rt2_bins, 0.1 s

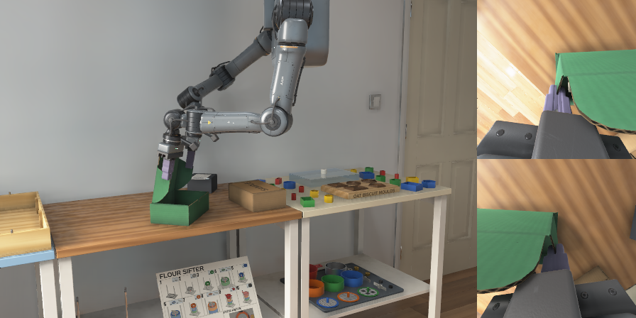R 426 -110 183, 19 -5 -98, -2 -100 5, 2. L 483 114 183, 19 -5 -98, -46 -88 -5, 2. Base. Camera 211 1791 515, 1 -99 -16, -100 -1 -2

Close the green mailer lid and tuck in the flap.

0 125 133 125 129 117 112 254 124 127 125 121 119 146 255 128 128 128
